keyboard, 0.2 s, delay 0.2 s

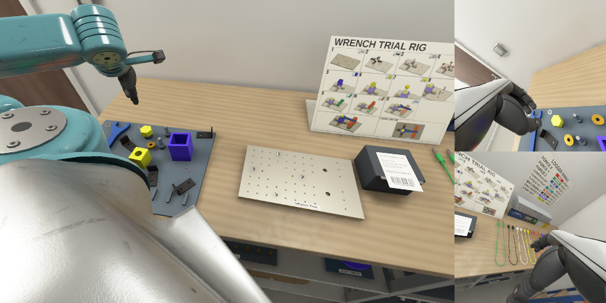R 548 175 21, 0 100 1, 76 0 64, 96, tips 15 -12 123, 21 106 124, 4 106 125. L -248 321 466, -4 100 7, 47 8 -88, 20, tips 15 -30 124, 21 -64 125, 4 -64 125. Base. Head 50 50. Camera 519, 0 76 65, 100 0 0

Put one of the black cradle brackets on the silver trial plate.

L> a22 f20 w1 q6 x1
